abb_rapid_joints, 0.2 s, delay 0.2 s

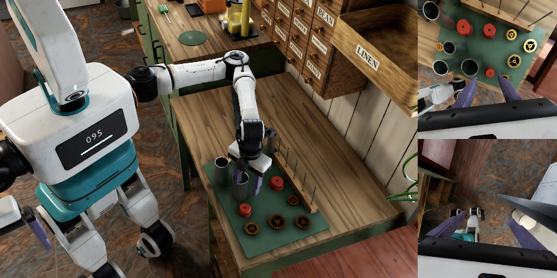R joints -2 123 35 117 -45 99 -125, 300 -310 396, -1 0 -100, -22 -97 0, 128. L joints 85 67 -87 111 -92 90 -43, 418 327 145, -1 0 -100, 100 7 -1, 61. Torso joints 312. Base. Camera 852 -265 1128, -49 48 -72, 71 70 -2
T_ROB_R: MoveAbsJ [-1.6,123.1,34.5,117.0,-45.4,99.1,-125.4], vmax, fine, tool0;
T_ROB_R: g_MoveTo 128.0;
T_ROB_L: MoveAbsJ [85.2,66.9,-86.7,110.6,-92.0,90.1,-42.5], vmax, fine, tool0;
T_ROB_L: g_MoveTo 61.0;
Set_torso [312.5];
Set_base [0.0,0.0,0.0];

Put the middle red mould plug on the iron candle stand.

T_ROB_L: MoveAbsJ [78.9,63.5,-89.2,107.5,-97.4,82.9,-42.3], vmax, fine, tool0;
Set_base [-0.3,0.0,0.0];
